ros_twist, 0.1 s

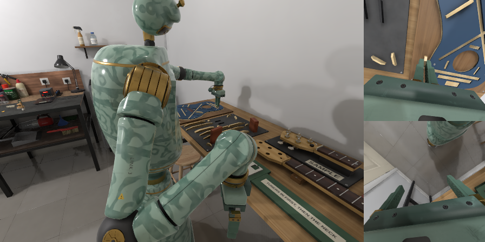R 242 -361 86, -1 1 -100, 18 98 1, 110. L 476 527 71, 0 0 -100, -33 94 0, 6. Base. Camera 101 -662 511, 7 90 -42, 99 -10 -4

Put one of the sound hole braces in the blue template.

right_twist: {linear: {x: 0.000, y: 0.000, z: 0.000}, angular: {x: 0.00, y: 0.00, z: 0.00}}
right_gripper: {position: 0.110}
left_twist: {linear: {x: -0.019, y: 0.179, z: -0.021}, angular: {x: 0.00, y: 0.00, z: 0.00}}
left_gripper: {position: 0.000}
cmd_vel: {linear: {x: 0.000, y: 0.000}, angular: {z: 0.00}}
